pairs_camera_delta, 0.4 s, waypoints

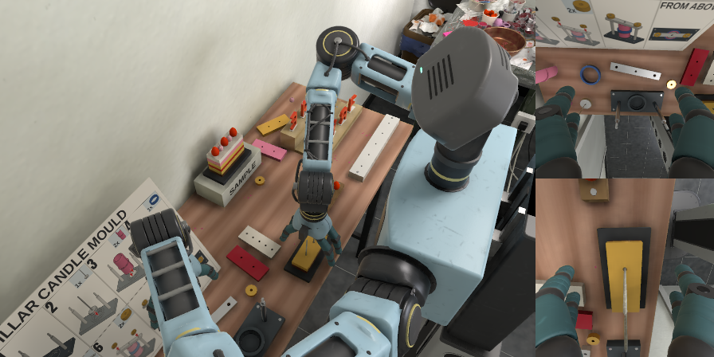R 104 157 1056, 3 63 78, 85 39 -35, 112, tips 19 -66 131, 19 66 131, -19 66 131, -19 -66 131. L -153 223 817, 3 63 78, 52 -68 53, 112, tips 19 66 131, 19 -66 131, -19 -66 131, -19 66 131. Base. Camera 974, -3 -63 -78

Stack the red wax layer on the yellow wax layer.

R: position x=-57 y=+11 z=-32 rotation rx=-0.1 ry=+0.0 rz=-0.7 thumb thumb_x=+0 thumb_y=+0 thumb_z=+0 index index_x=+0 index_y=+1 index_z=+0 middle middle_x=+0 middle_y=+1 middle_z=+0 ring ring_x=+0 ring_y=+0 ring_z=+0 | L: position x=+0 y=+0 z=+0 index index_x=+0 index_y=-1 index_z=+0 middle middle_x=+0 middle_y=+0 middle_z=+0 ring ring_x=+0 ring_y=+1 ring_z=+0 | base forward=+0 left=+0 turn_left=+0.0
